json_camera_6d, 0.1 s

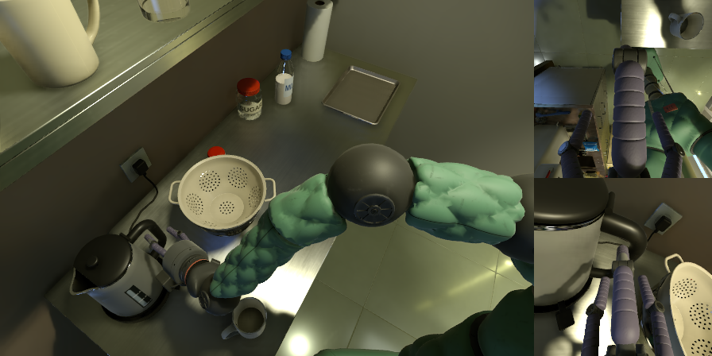R -257 150 700, -70 -26 66, 4 -94 -33, 50. L -99 334 286, -1 58 81, 4 -81 58, 102. Camera 822, 1 -58 -82
{"right": {"position": [-0.257, 0.150, 0.700], "rotation": [-0.712, 0.204, -0.672, 0.040, -0.944, -0.329], "gripper": 0.050}, "left": {"position": [-0.099, 0.334, 0.286], "rotation": [-0.999, -0.035, 0.016, 0.038, -0.814, 0.580], "gripper": 0.102}}

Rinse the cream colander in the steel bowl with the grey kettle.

{"right": {"position": [-0.260, 0.150, 0.704], "rotation": [-0.712, 0.203, -0.672, 0.040, -0.944, -0.328], "gripper": 0.050}, "left": {"position": [-0.100, 0.334, 0.286], "rotation": [-0.999, -0.036, 0.015, 0.038, -0.814, 0.580], "gripper": 0.102}}
